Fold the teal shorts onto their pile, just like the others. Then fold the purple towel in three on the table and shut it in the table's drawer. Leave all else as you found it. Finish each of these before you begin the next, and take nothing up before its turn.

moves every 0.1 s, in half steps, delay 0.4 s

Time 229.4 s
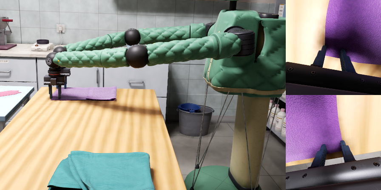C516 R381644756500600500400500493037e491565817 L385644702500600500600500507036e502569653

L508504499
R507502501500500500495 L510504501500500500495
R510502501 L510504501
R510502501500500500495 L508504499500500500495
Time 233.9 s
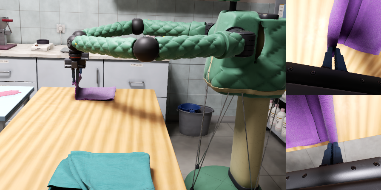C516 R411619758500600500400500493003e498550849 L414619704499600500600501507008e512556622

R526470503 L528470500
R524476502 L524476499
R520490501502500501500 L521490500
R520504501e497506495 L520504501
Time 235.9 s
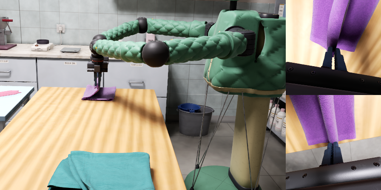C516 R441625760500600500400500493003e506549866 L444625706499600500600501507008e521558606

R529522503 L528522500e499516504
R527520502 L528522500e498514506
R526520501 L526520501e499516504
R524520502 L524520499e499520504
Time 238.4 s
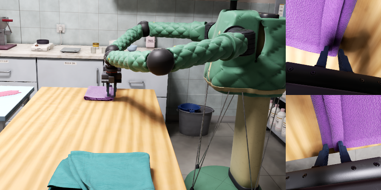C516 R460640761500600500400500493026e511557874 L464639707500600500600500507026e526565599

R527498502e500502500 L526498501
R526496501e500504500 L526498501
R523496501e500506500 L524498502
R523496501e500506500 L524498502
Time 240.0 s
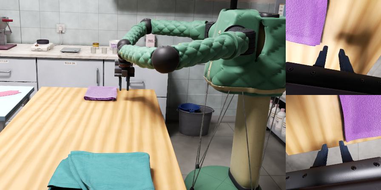C516 R478629763500600500400500493031e516552881 L481629708500600500600500507030e530561593

R503498500
hold
hold
hold
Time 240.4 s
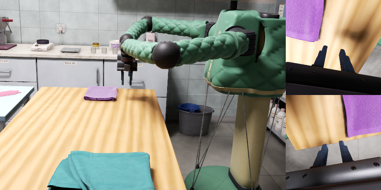C516 R481622763500600500400500493031e517548882 L484622709500600500600500507033e531557592

B497500500
B489501499
B478503499
B466505499
B455506499
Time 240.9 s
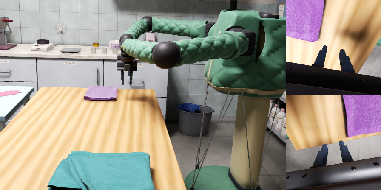C516 R481622763500600500400500493031e517548882 L484622709500600500600500507033e531557592

B447507499
B442507499
B438508499
B435509499
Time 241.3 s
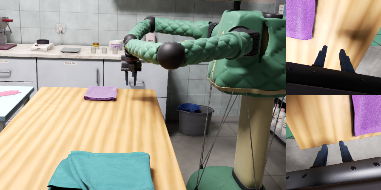C516 R489622763500600500400500493031e526548882 L493622709500600500600500507033e540557592

B436509498
B438508498
B446507499
L499500502 B453506499
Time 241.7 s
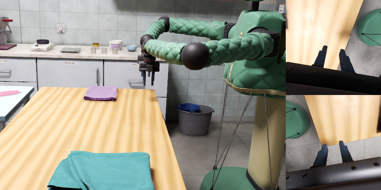C516 R515622762500600500400500494031e551548881 L518622708500600500600500507033e564557591

B461505499
B473504500
B485502500
hold
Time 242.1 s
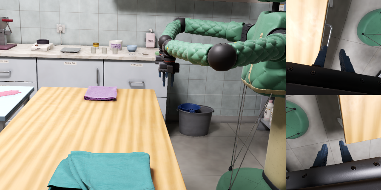C516 R542621761500600500400500494031e578548880 L545621707500600500600501506033e590557590

hold
hold
hold
hold
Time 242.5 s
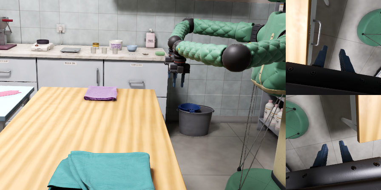C516 R554622760500600500400500494031e591548879 L557622706500600500600500506033e602557589

hold
hold
hold
L497510497499500507500
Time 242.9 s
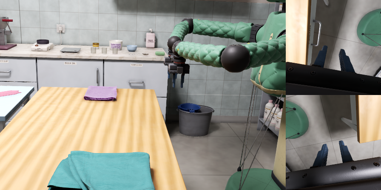C516 R553622760500600500400500494031e591548879 L556622706500600500600500506033e602557589

R503496500 L494524495500500513500
L491534492500500518500
L488538490499500523500
L486542491498500524500
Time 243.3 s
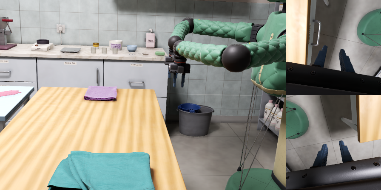C516 R554622760500600500400500494031e591548879 L557622706500600500600500506033e602557589

L485546490498502524500
L482550490498502527500
L485550490500500528497e508528494
L485550490500500528500
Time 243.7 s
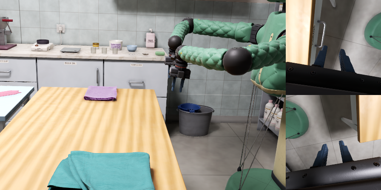C516 R554622760500600500400500494031e591548879 L554629705487599499599513506033e604560587

L483550489500500528500
L485550490500500528500
L485546490498500527500
L486540491498502524500
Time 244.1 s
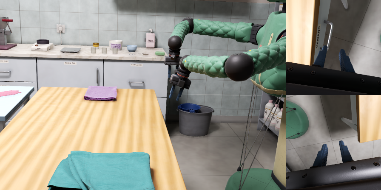C516 R554622760500600500400500494031e591548879 L551641703468595498595532505033e606566586

L488540493499502523500
L491534492499500520500
L494524495499500517500
L497512497
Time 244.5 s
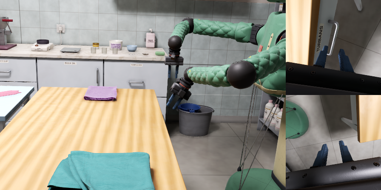C516 R554622760500600500400500494031e591548879 L547651700449586498586551504030e608574584

L500504500500500503500
hold
hold
L496504499e494500508
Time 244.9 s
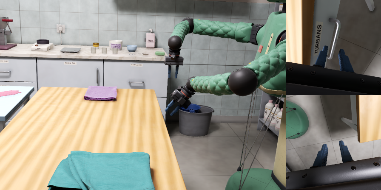C516 R554622760500600500400500494031e591548879 L544659699437577497577563503030e610581584

L490512499e491502511
L484516500
L482520500
L479522500
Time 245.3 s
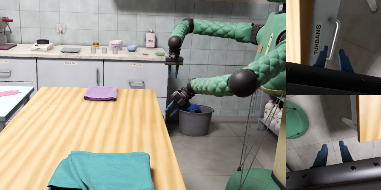C516 R554622760500600500400500494031e591548879 L544660699436577497577564503030e611582584

L479524500
L480524502
L482522500
L484518500
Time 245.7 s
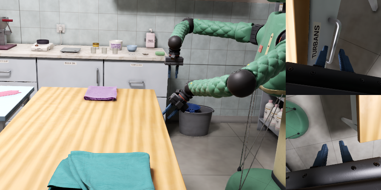C516 R554622760500600500400500494031e591548879 L540664699436577497577564503030e609583586

L489514501
L494506500
L498500499
hold
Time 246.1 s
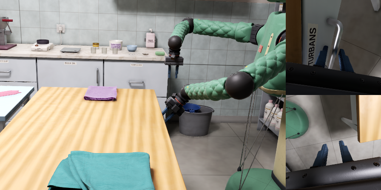C516 R554622760500600500400500494031e591548879 L536670699436577497577564503030e608586588

L501496498500500500470
hold
hold
L500496500
hold
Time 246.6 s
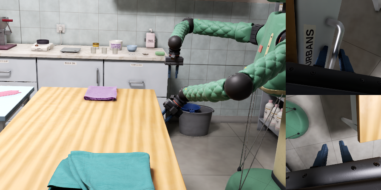C516 R554622760500600500400500494031e591548879 L534672699436577497577564503030e608587589

hold
hold
hold
L502496501
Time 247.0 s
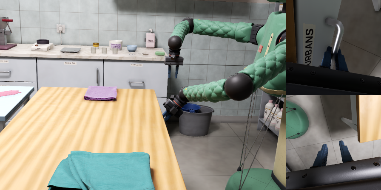C516 R554622760500600500400500494031e591548879 L534672699436577497577564504012e608587589

L504496501
L510496501
L513496500e496498505
L517496501e497500503
L520496501e497500503
L520496501
L517496501
hold
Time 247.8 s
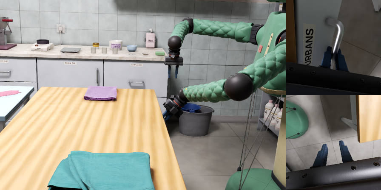C516 R554622760500600500400500494031e591548879 L534672699436577497577564504012e608587589

hold
hold
L517496501
L524496502
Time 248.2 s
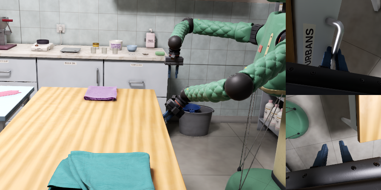C516 R554622760500600500400500494031e591548879 L536672699436577497576564504012e608587588

L530496502
L533496501
L537496502
L540496502
L543496502
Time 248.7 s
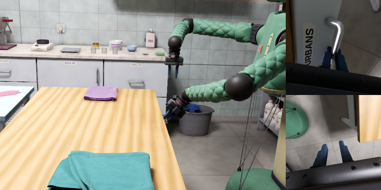C516 R554622760500600500400500494031e591548879 L538672699436577497576564504012e609587588

L543496502
L546496502e503500497
L546496502
L546496502
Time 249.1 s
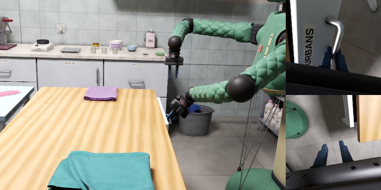C516 R554622760500600500400500494031e591548879 L543672699436576497576564504012e611588587

L543496502
L544496500
L544496500
L541496501
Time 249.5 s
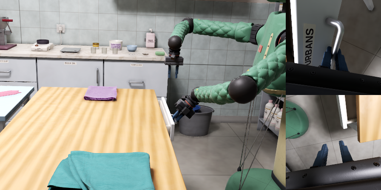C516 R554622760500600500400500494031e591548879 L552672700436576497576565504012e612589585

L541496501e501500498
L538496501
L534496500
L531496500
